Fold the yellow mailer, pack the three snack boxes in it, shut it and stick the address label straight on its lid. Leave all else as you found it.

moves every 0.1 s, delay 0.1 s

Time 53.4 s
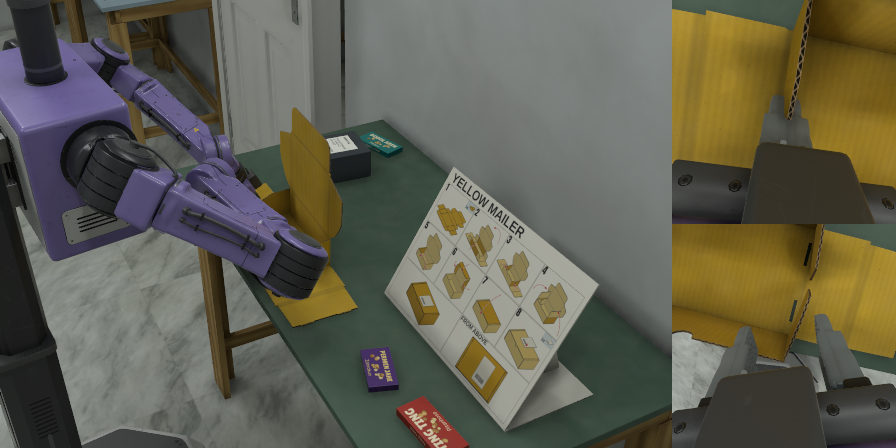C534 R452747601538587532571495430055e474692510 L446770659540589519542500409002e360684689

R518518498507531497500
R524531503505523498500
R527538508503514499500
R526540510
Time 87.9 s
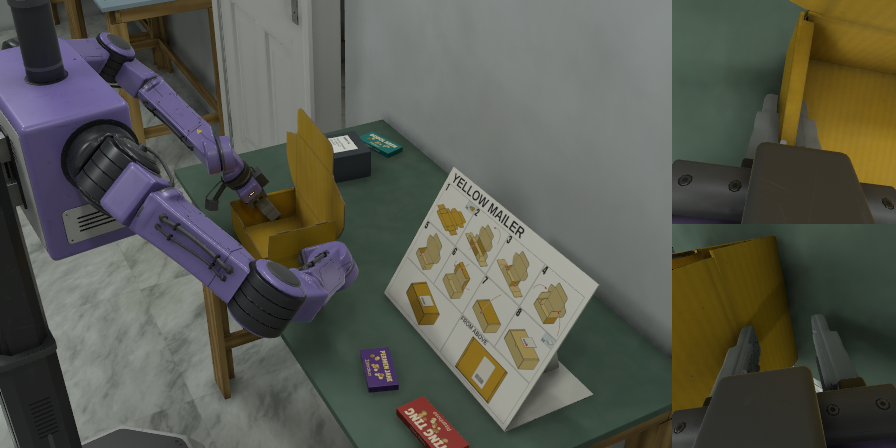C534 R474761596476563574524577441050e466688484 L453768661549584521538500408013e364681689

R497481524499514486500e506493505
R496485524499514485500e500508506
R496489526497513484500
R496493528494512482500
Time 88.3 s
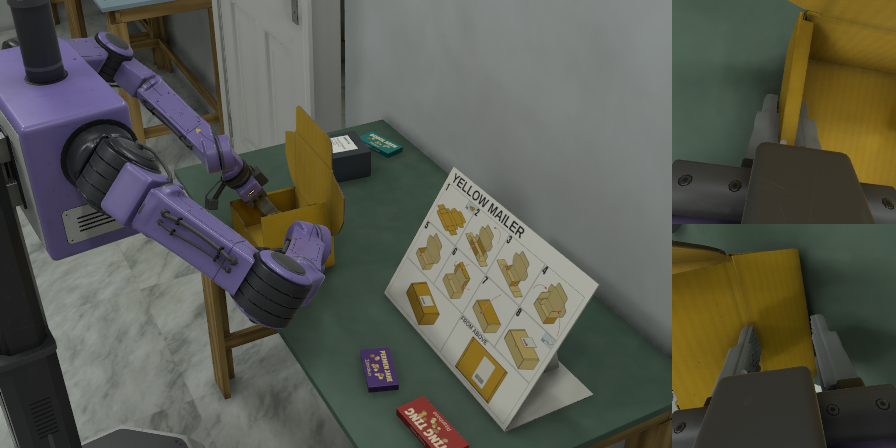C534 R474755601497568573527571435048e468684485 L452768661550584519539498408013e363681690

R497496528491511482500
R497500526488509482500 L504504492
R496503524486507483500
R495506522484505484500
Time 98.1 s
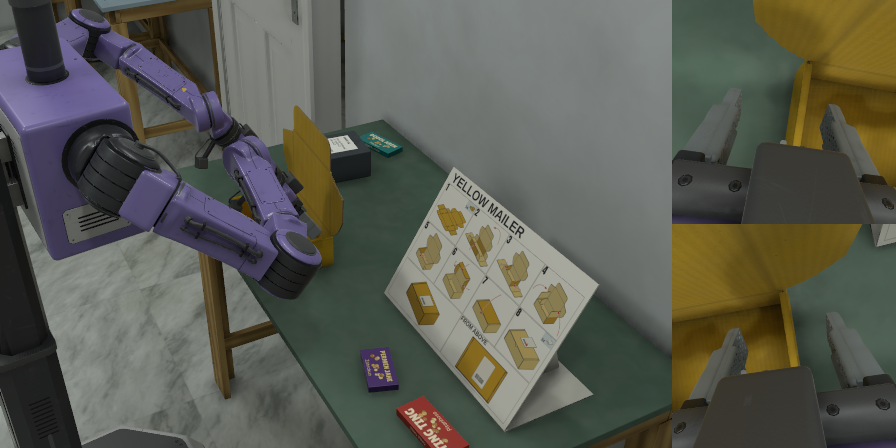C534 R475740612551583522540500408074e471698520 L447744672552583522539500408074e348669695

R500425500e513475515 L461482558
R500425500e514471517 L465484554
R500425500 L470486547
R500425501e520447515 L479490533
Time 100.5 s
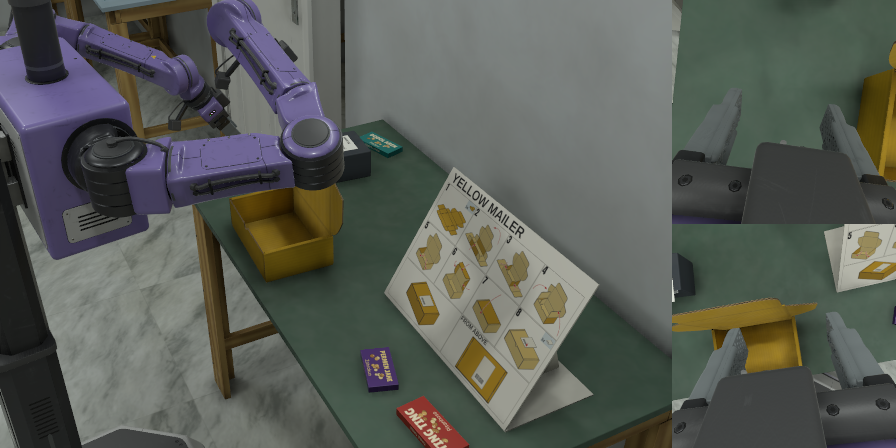C534 R475674612551583522540500409074e482653528 L430736697552583522539500408074e323662693

B507500503
B519500508
B534500513
B547500516
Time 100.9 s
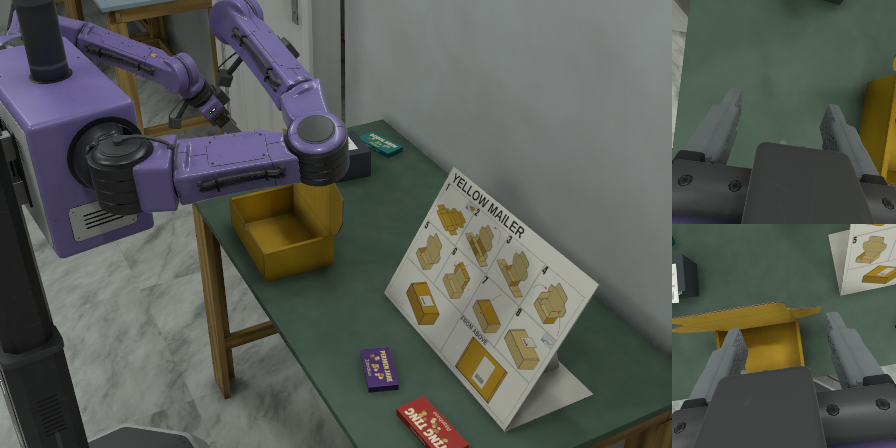C534 R477673616551583524542500409074e485653531 L430735700552583523541500409074e323662694

B557501520
R503502503 L502502502 B564501525
B567501526
B566501525
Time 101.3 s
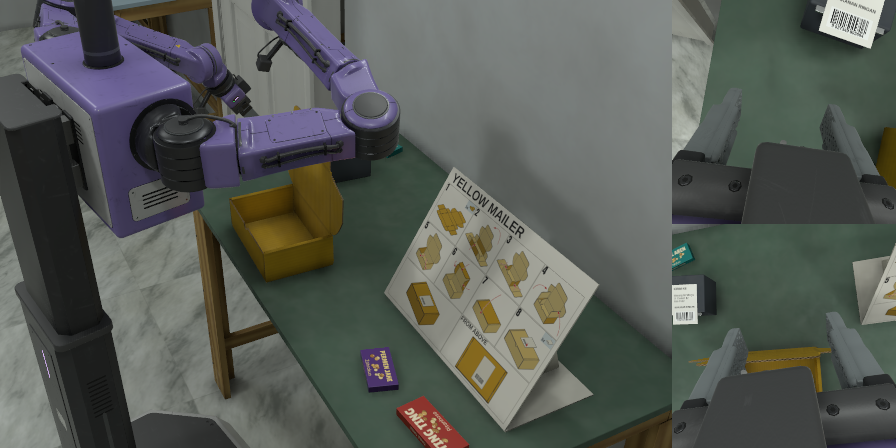C534 R494674637549583527548500412074e504653551 L442736718550583526547500412074e333662704

B561501526
B553501523
B542501518
R498499497 L499498498 B529500512
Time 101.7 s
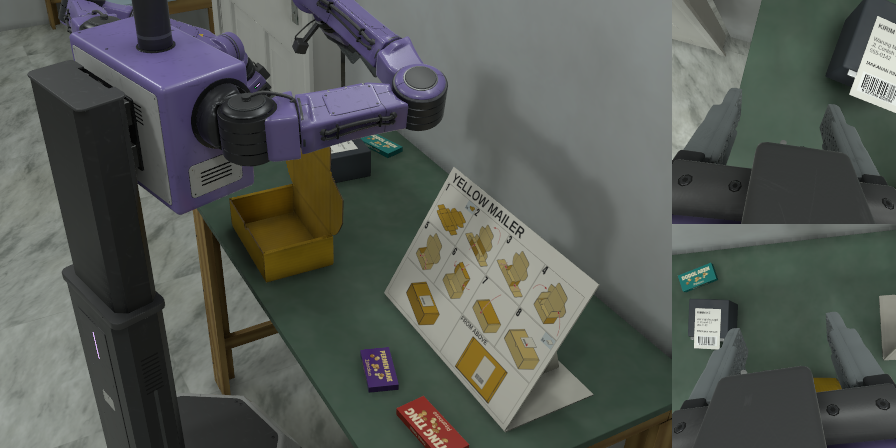C534 R509674662547583530554500416074e528653579 L451736739547583529553499415074e345662718

B514500505
B503500497
B499500487
B499500474
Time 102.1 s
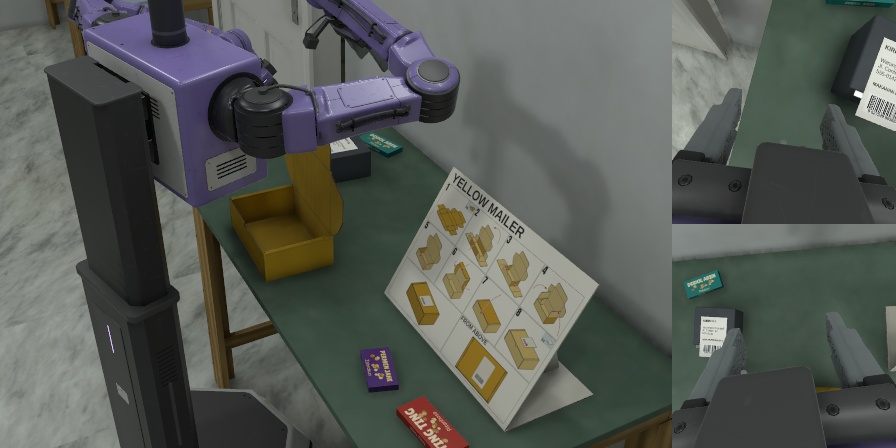C534 R511674664547583530554500416074e531653582 L454736741548583529553499415074e348662720

R501500500 B500500461
L503502501 B500500450
R503500499 L503501500 B500500439
B500500430
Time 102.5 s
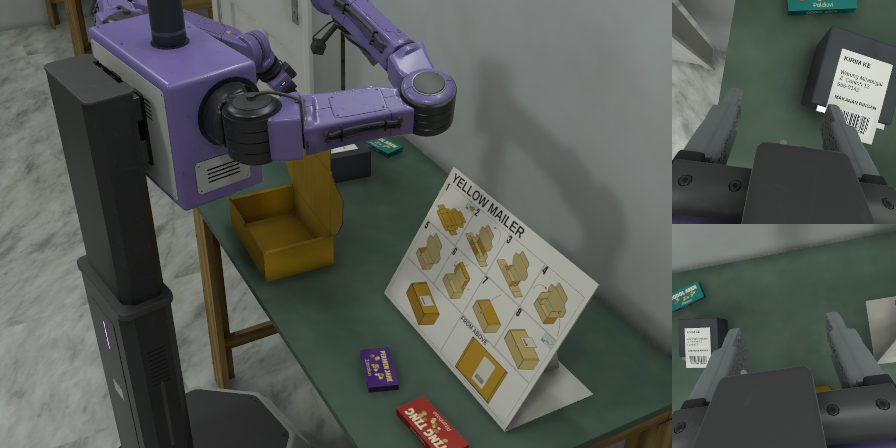C534 R519674649551583523542500409074e527653564 L473736733551583522541499409074e366662727

B500500423
L501499498 B500500419
R500501499 B500500417
B501500416
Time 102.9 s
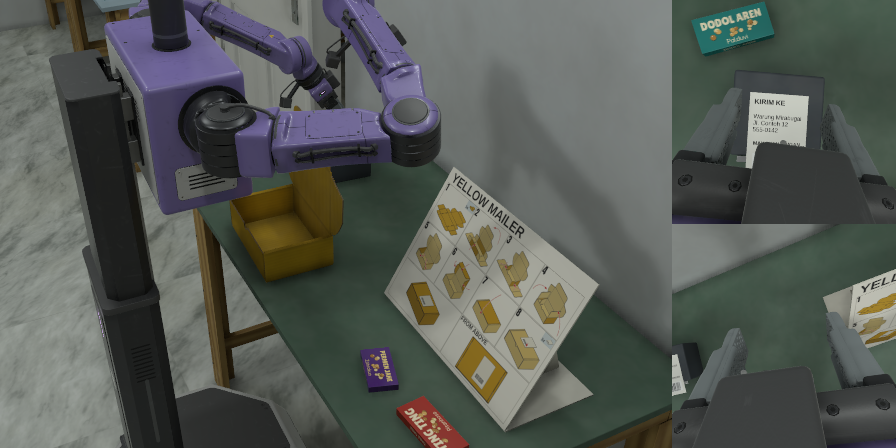C534 R528674622555583511521500402074e517653538 L502736715555583511520500402074e396662733

B501500417
B500500420
B500500426
R499499500 B500500434
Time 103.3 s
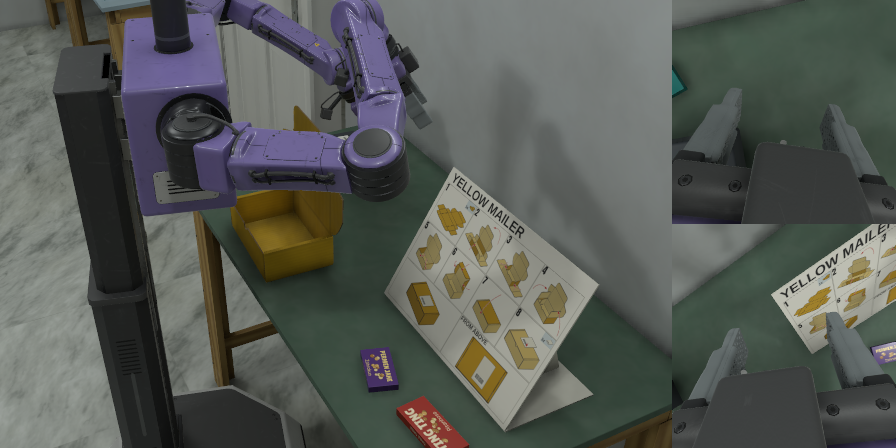C534 R531674597556583500501500400074e506653520 L523736693556583500500500400074e420662733

L499500501 B500500443
L499500502 B500500454
R500500502 B500500465
B500500478
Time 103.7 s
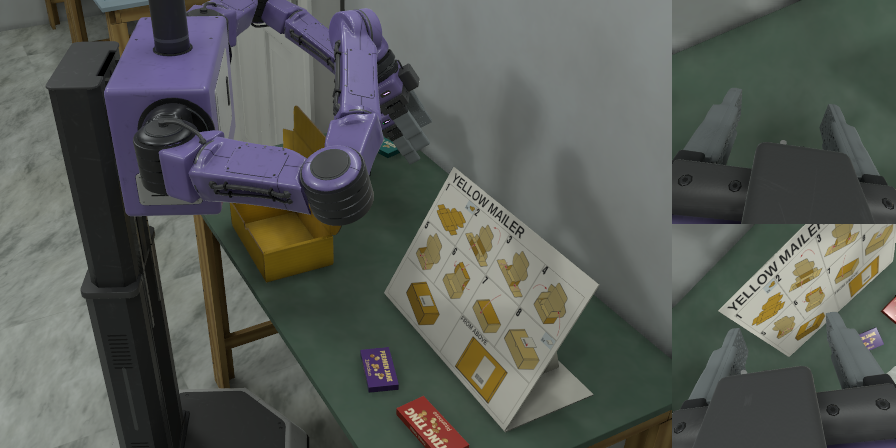C534 R529674578555583492486500401074e491653504 L537736675555583491485500401074e442662729

R500500502
R500499502 L499500502
hold
hold
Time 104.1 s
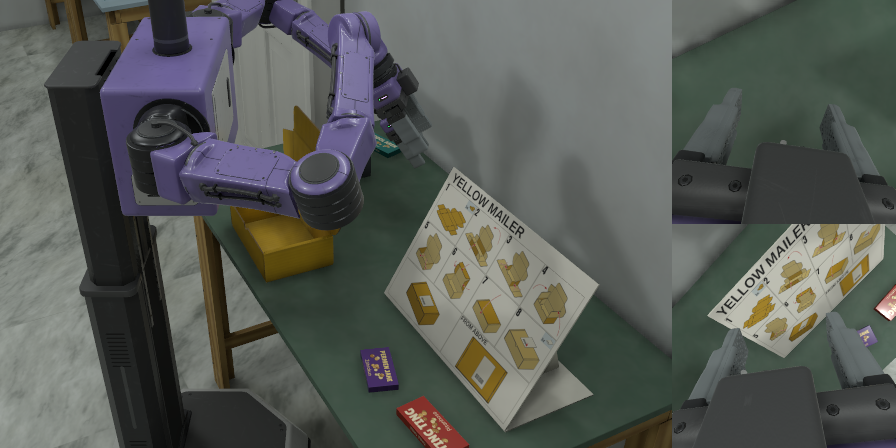C534 R529674576555583490483500401074e488653501 L538736671555583490482500402074e447662727

R500500500
hold
hold
hold
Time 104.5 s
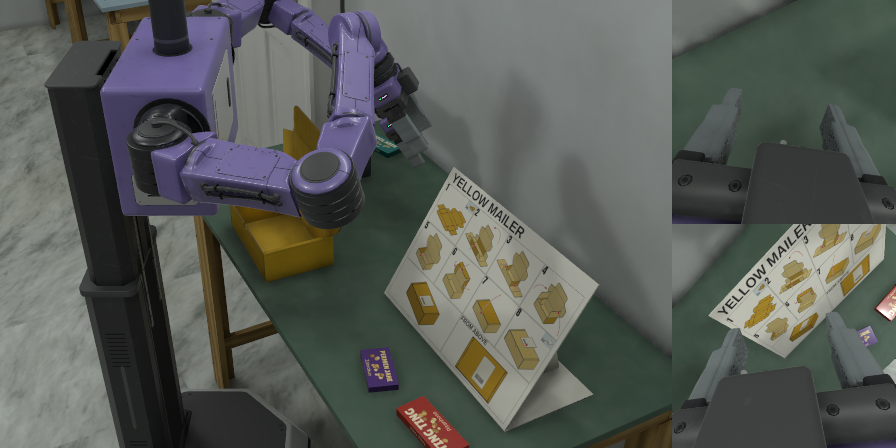C534 R529674576555583490483500401074e488653502 L538736672555583490482500402074e447662727

R499516486501505502500 L498502514498488501500
R498533471502510503500e488517477 L495505527496477502500
R497549457503515505500e481527467 L493507539495467503500e491501502
R496555451504517506500e477531465 L491507542495463503500
R496557449504518506500e473532464 L491507544495461504500
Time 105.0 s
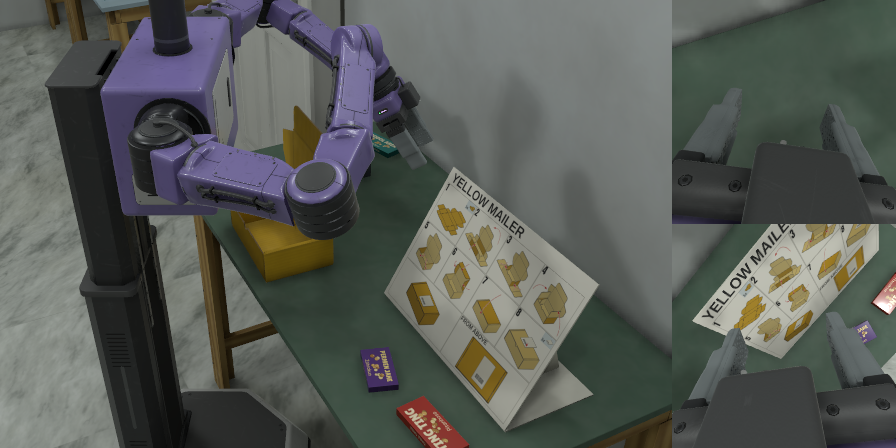C534 R528683568552585487474501404074e484659494 L537737679554584498504496400074e444662728

R496557450504518506500e470528464 L491507545494460504500
R496557450504518506500e468527467 L491508546494460504500
R495557450504518506500e467523470 L490508546494460503500
R495556450504518506500e466522472 L489508545494460503500
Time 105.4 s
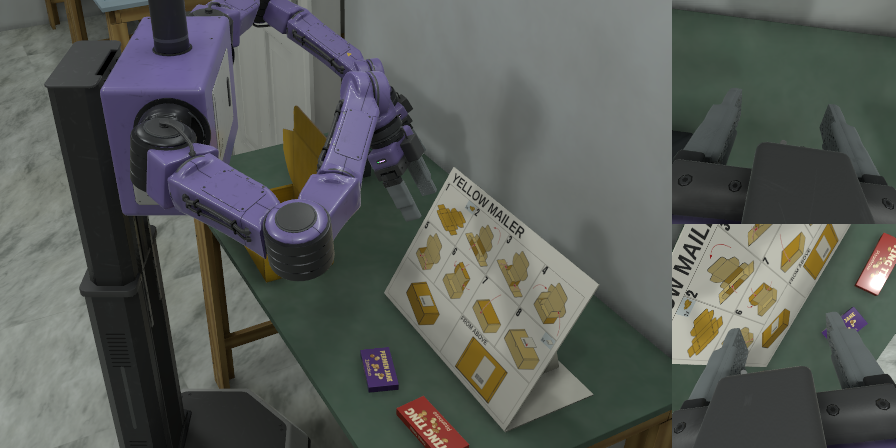C534 R527698555544588483458503409074e477666486 L535739691549586513539491408074e443662729

R495556450503518506500e466519474 L489508544494460503500
R495556451503518506500e467516477 L488508544494460504500
R496556451503518506500e468512479 L488508543494460504500
R496557451504518506500e469510482 L488508543495461504500
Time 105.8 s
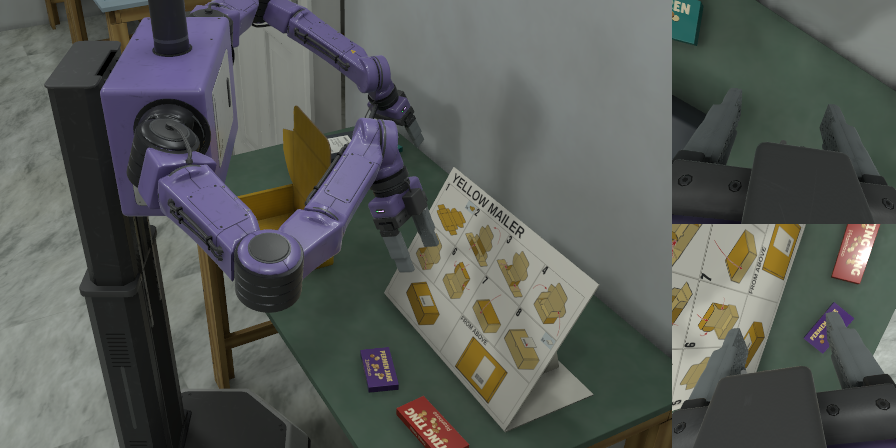C534 R526715540535591479442504419074e467672478 L532742705538589526573488433074e442662729

R495557451504517506500e471508484 L488508543495461504500
R495557451504517505500e473507486 L488508543495461504500
R495556451504517505500e477505489 L488508542494460504500
R496552454504517505500e481505492 L488507541494460503500
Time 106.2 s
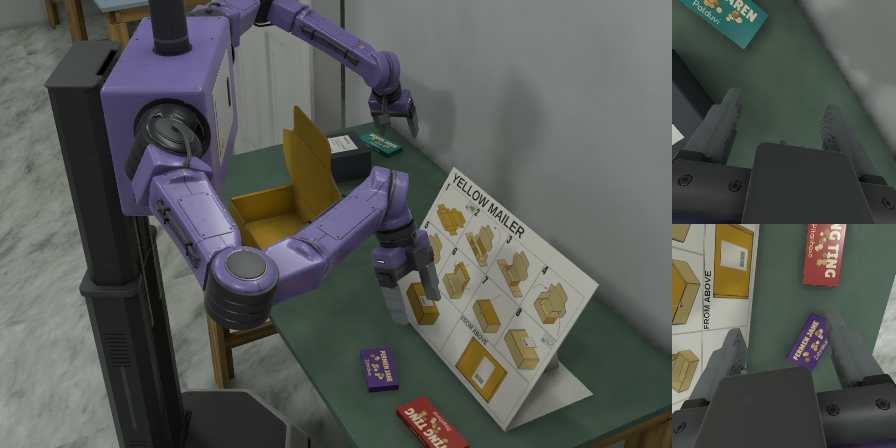C534 R525732525525594477427503431074e458675473 L528744718522592533594489469074e443662728

R496548458503515505500e485505494 L488507541494460503500
R497540465503513504500 L488508540494461504500
R497532473502510503500 L488508540494461504500
R498520482 L489508539494461504500
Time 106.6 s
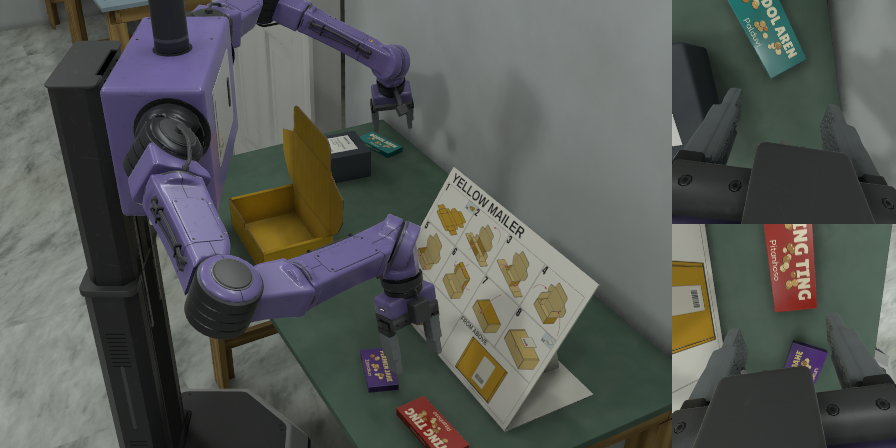C534 R523749511515596478416501446074e452677471 L524747732502595532598492516074e447663727

L489507539495461503500
L490506536495464503500
L491505531496468503500
L494504522497477502500
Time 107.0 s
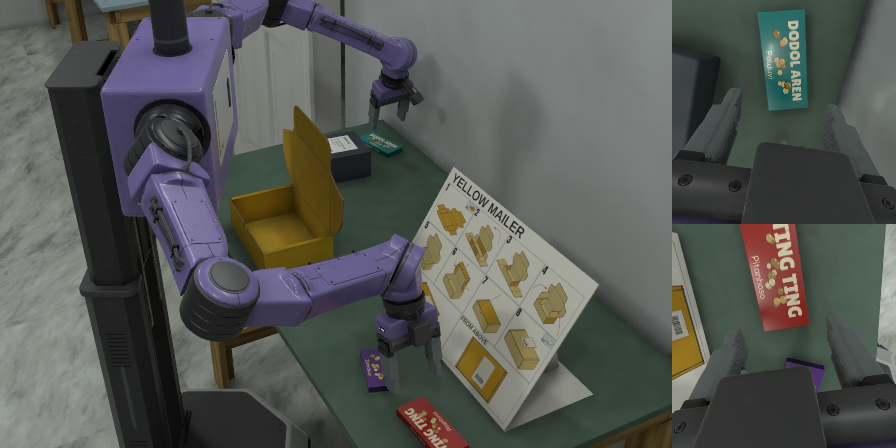C534 R523753507513597478414500449074e451677470 L521749742489596525587497550074e450663726

hold
hold
R500500500
hold
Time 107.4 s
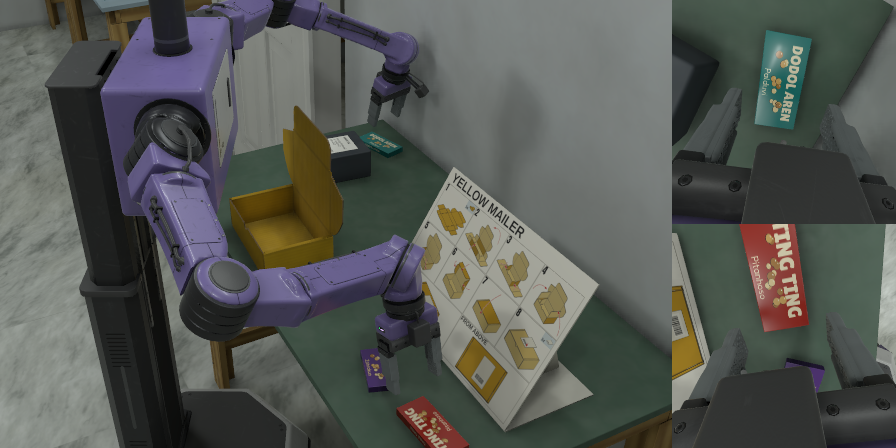C534 R523753507513597478414500449074e451677470 L520750747483597520575500566074e453664725

hold
hold
R506509492 L498516500
R511518484 L497531501
R516526476 L496545502
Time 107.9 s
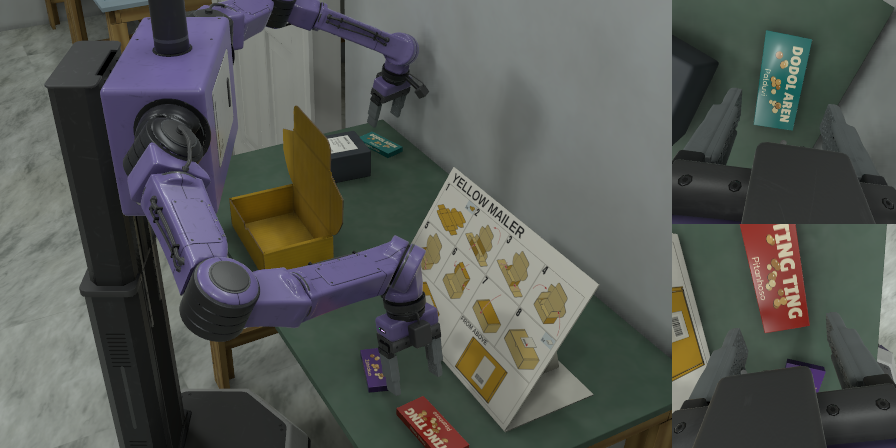C534 R524755506513597478414500449074e452678471 L519753748483597520575500566074e454665725

R518529474 L496549503
R516531477 L495544504e511519492
R512531480 L495536504
R508529486 L496523504
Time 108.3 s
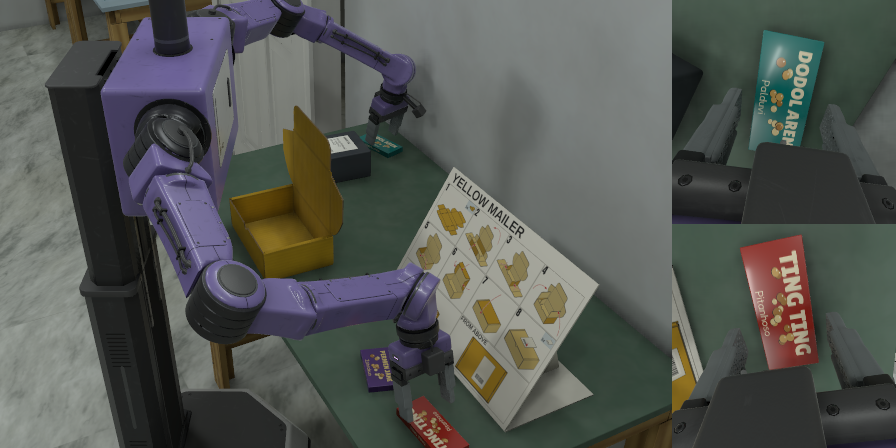C534 R529764499513597478414500449074e454680472 L518767749482596520575500566074e458670722

R505525490
R503517495 L499505501
hold
hold
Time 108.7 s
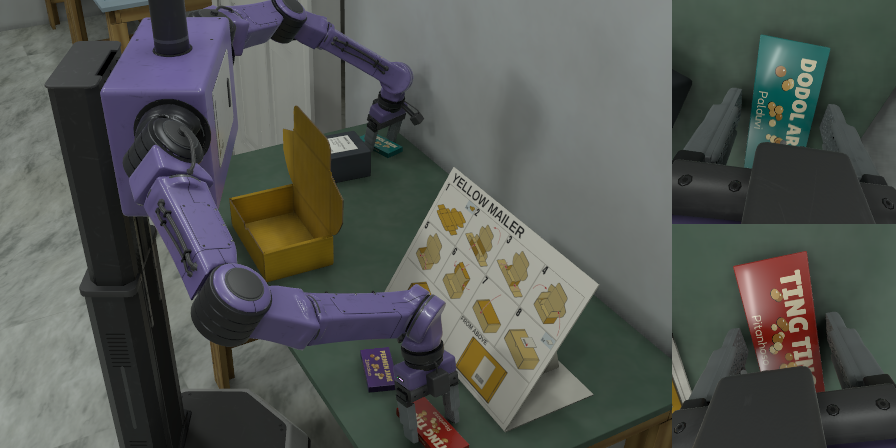C534 R530770496513597478414500449074e455682474 L518770749483597520575500566074e459671721

hold
hold
R500500499500500500497 L500500500500501500497
R500500499500500500496 L500500500500501500496
L500500500500500500497
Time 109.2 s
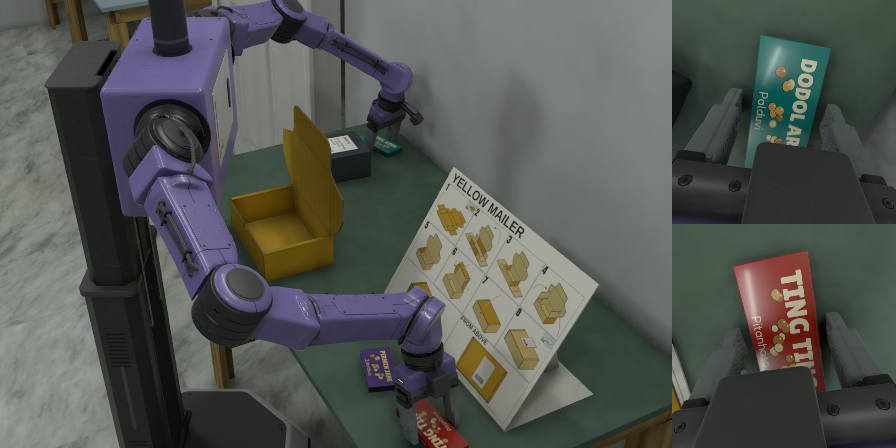C534 R530770496513597478414500449073e455682474 L518770749483597520575500566071e459672721

R500500500500500500497
L500500500500500500497
R500500500500500500497
L500500500500500500497
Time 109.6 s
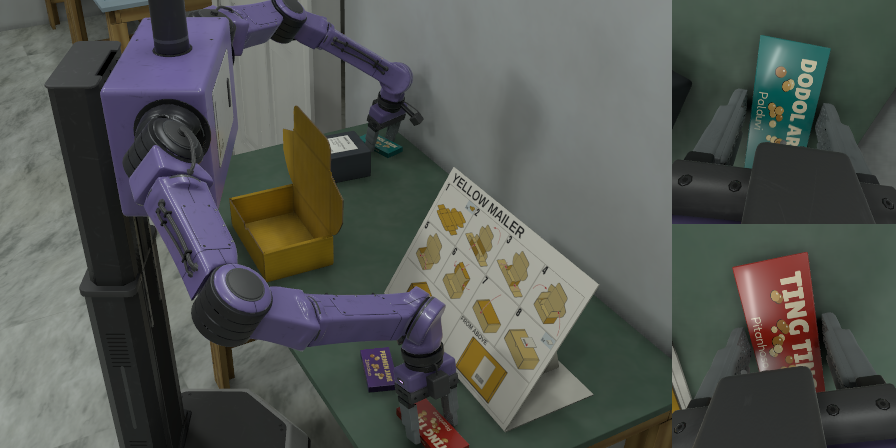C534 R530770496513597478414500449067e455682474 L518770749483597520575500566065e459672721

R500500500500500500497
L500499500500500500497
R500500500500500500497
Re499503501 L500499500500500500497
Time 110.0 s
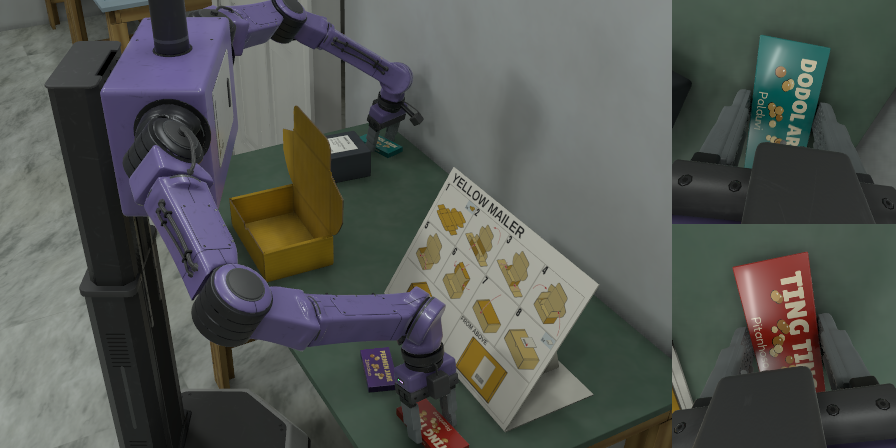C534 R530770496513597478414500449061e455682474 L518770749483597520575500566059e459672721

R500500500500500500497
L500500500500500500497
hold
hold
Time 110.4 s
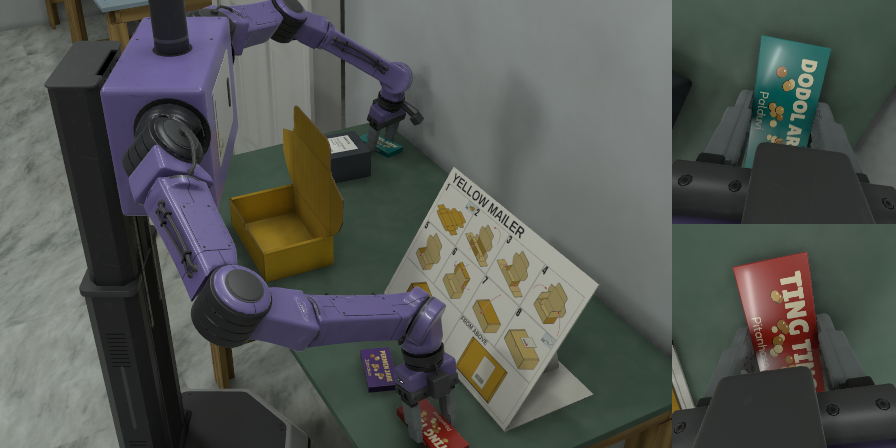C534 R530770496513597478414500449057e455683474 L518770749483597520575500566055e459671721

hold
R500483500 L499481500
R500466500 L498463502
R500450500 L490457513
R499446500e492482490 L479465526
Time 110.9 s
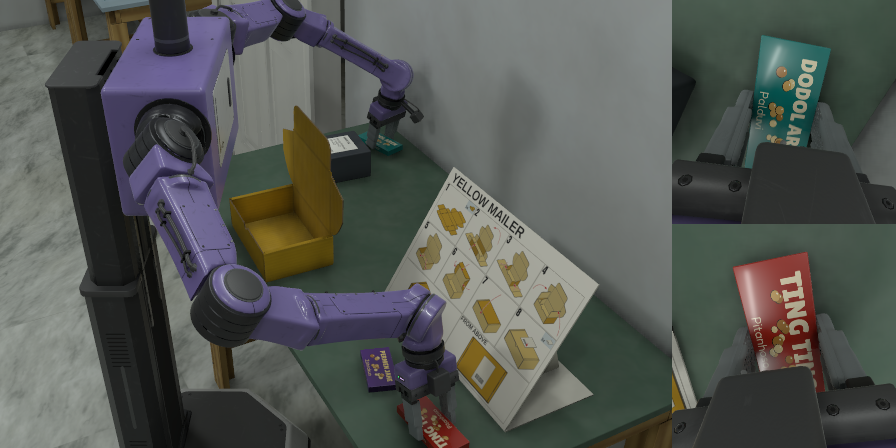C534 R531767496513597478414500449057e454682473 L518767749483596520576500565054e457669722

R499450500 L470480539
R500457500 L466491546
R500471501 L467497546
L470499540
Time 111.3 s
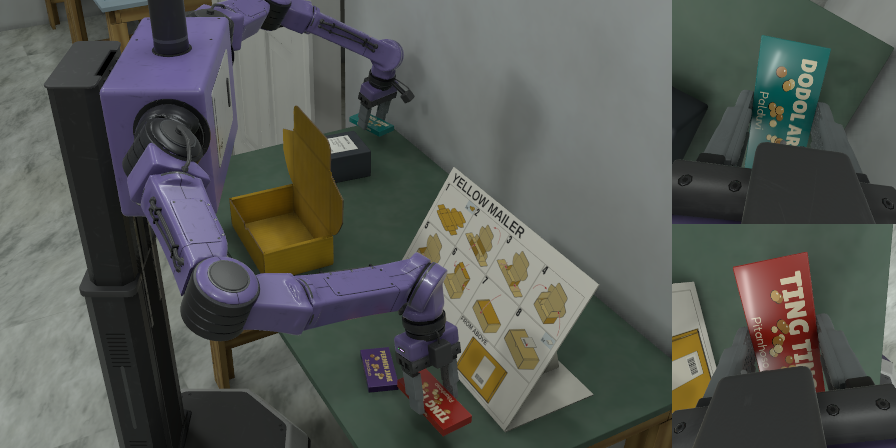C534 R530751496514597478414500449057e451675470 L509758760483597520576500565054e448665727

L478499528
R500498499
hold
hold
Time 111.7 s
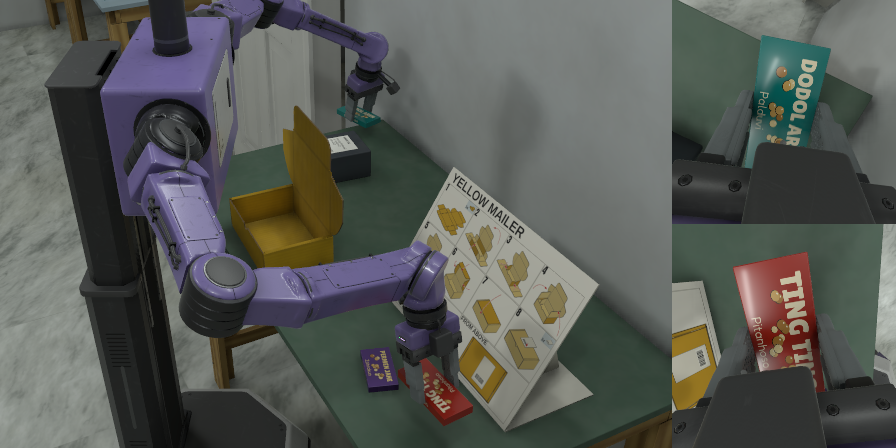C534 R530748496513597478414500449057e451675470 L503758769483597520576500565054e445665728

hold
hold
B496500499
L500499500 B484500496
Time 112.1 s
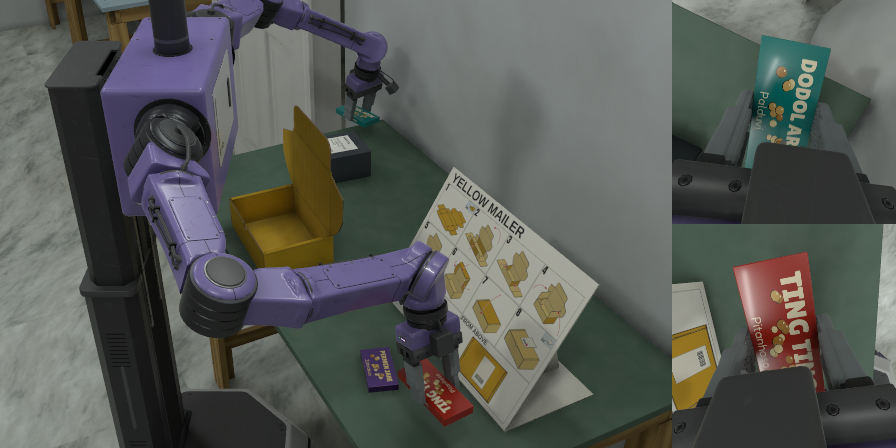C534 R530748496513597478414500449057e451675470 L503758769483597520576500565054e445665728

B467500492
B453501488
B448501487
B452501488
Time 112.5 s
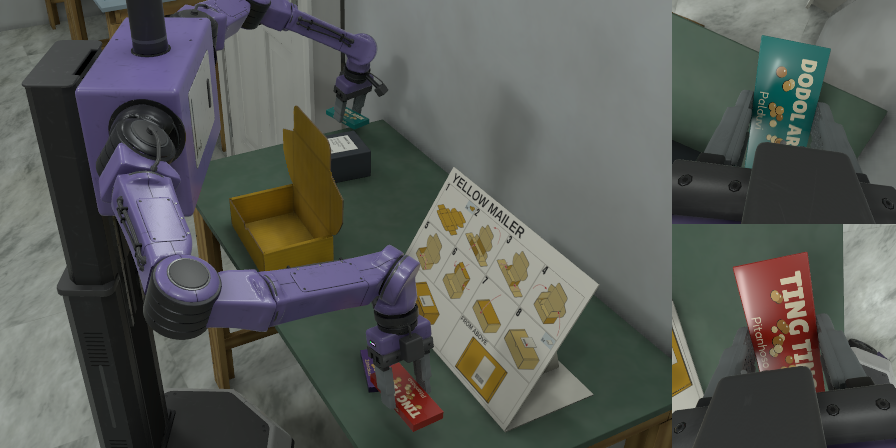C534 R515748493512597477413500451057e438675469 L494758767483596520577500564054e436665727

B465500493
B483500497
B493500507
B493500521
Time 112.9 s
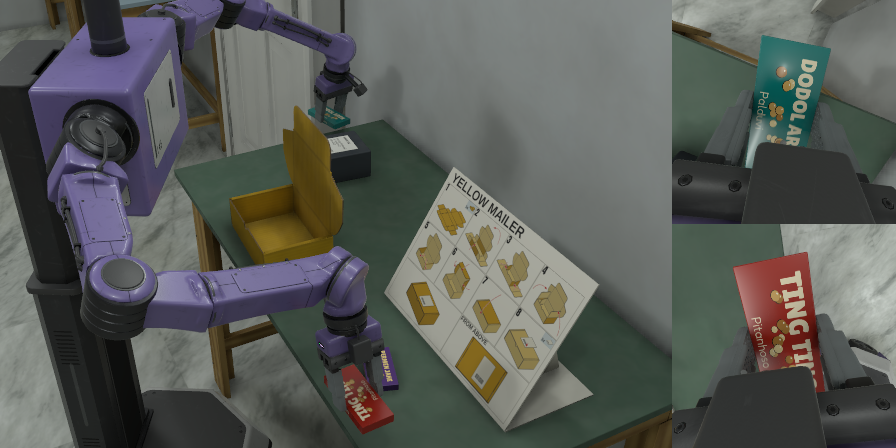C534 R499747492513596477412501453057e420675469 L483757766484597520578500562054e424665727

R501500501 L500500501 B485499539
L494498502 B478499554
R496495503 B472498566
L496500501 B469498573
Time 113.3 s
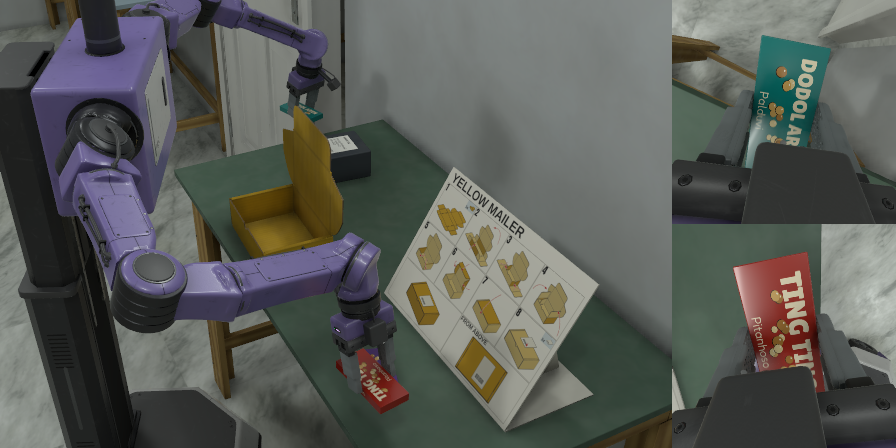C534 R505748509515597479419500441057e429675475 L452758779481596518569500572054e398665732

L499500500 B467498577
R502501500 B468498573
B471498568
B476499559
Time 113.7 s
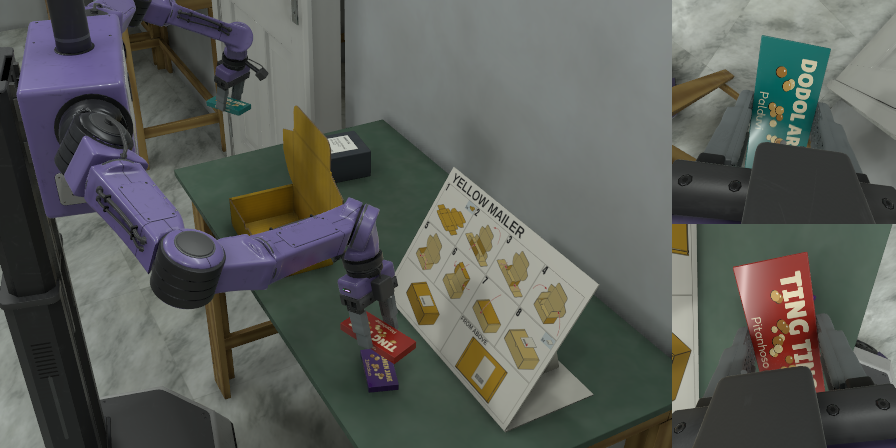C534 R509748534519597482432500427057e439675485 L406758788478597514555500584054e366665732

R500500499 B481499545
L503500500 B488499528
L504499499 B495500512
R501501497 L504499499
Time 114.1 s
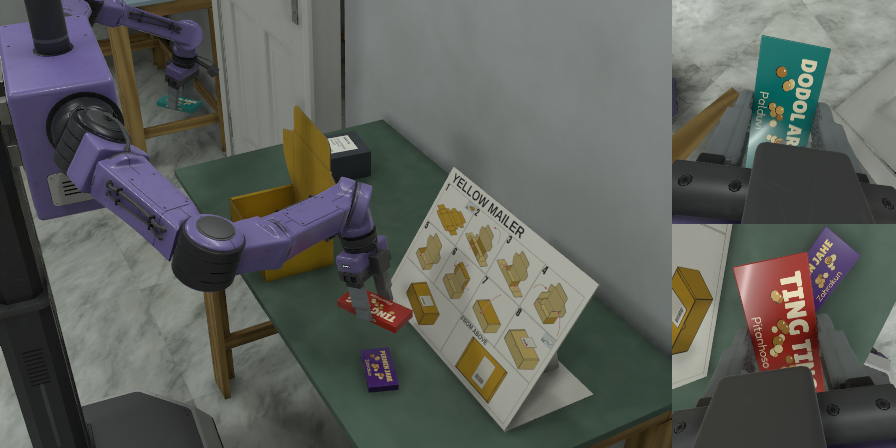C534 R508747549521596484441500420057e446675494 L376758790477597512544500590054e339665729

hold
hold
hold
L499499500
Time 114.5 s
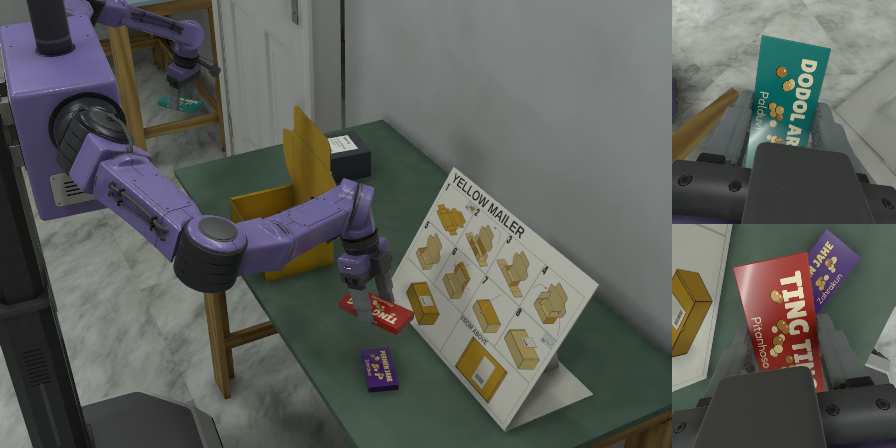C534 R508748548521597484440500420057e445675493 L378758790477597512545500589054e340665729

hold
hold
R486498516500490500500
R471496532500481500500
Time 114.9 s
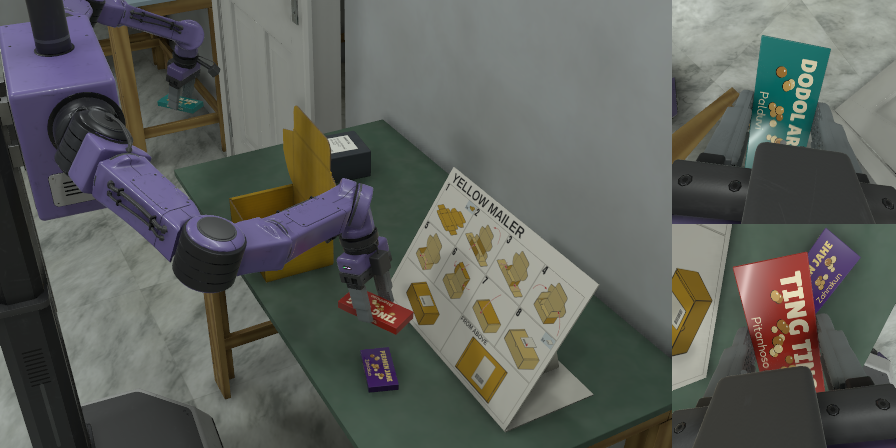C534 R508748548521597484440500420057e445675493 L378758790476596512545500589054e340665729

R457495547500474500500
R452495552500472500500e503505505 L499500500
R450496555500473500500e505510509
R451497555500475500500
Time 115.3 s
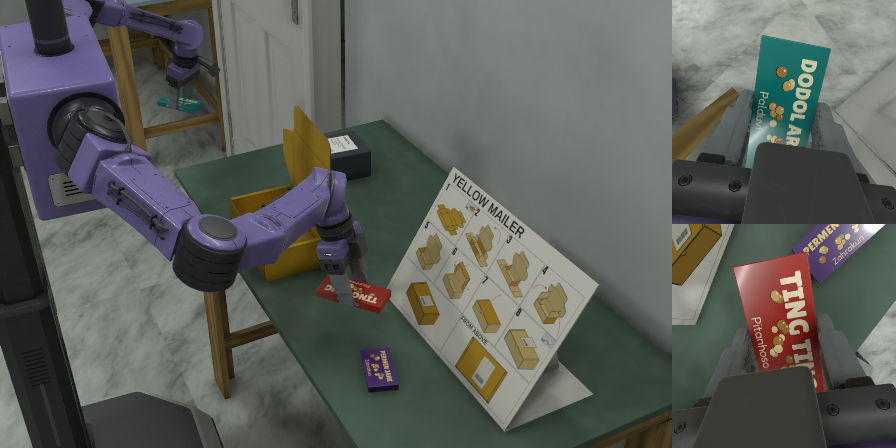C534 R497746561524596490462500407057e446675494 L378758790477597512545500589054e340665729

R451497556500478500500
R452497557500480501500
R453497558500482501500e517519532
R455498559500482501500e518520537
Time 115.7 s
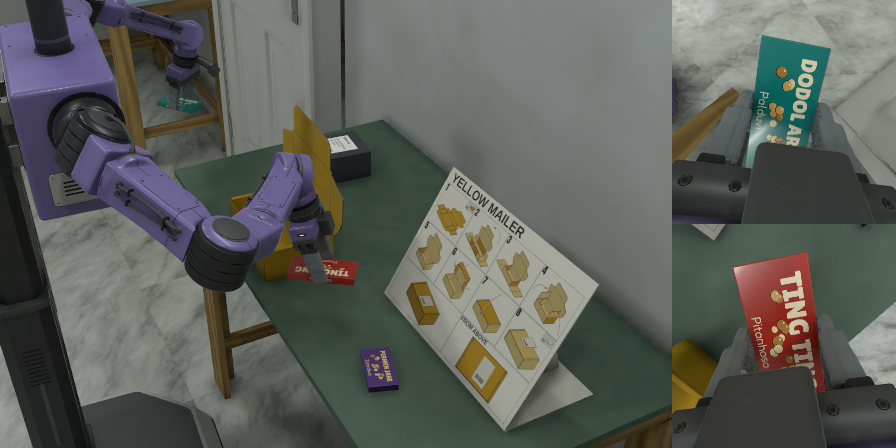C534 R482746578526596496485500401057e449679499 L378758790477597512545500589054e340665729

R457499560500483500500e518522543
R459498562501482500500e518519548
R462497564501481500500e516519553
R464497565501479500500e514517555
